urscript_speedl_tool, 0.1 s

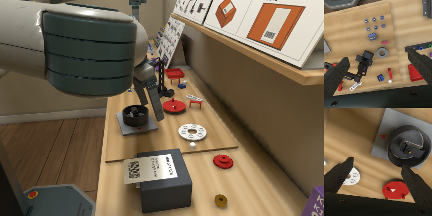R -35 347 641, 23 96 13, -48 0 88, 106. L -109 172 995, 0 100 0, -10 0 99, 128. Camera 433, 0 47 88, 100 0 0

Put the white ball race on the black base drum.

speedl(in_tool([-0.139, -0.147, 0.100, 0.02, 0.01, 0.21]), a=5) # right
rq_move(45) # right
speedl(in_tool([0.000, 0.000, 0.000, 0.00, 0.00, 0.00]), a=5) # left
rq_move(0) # left
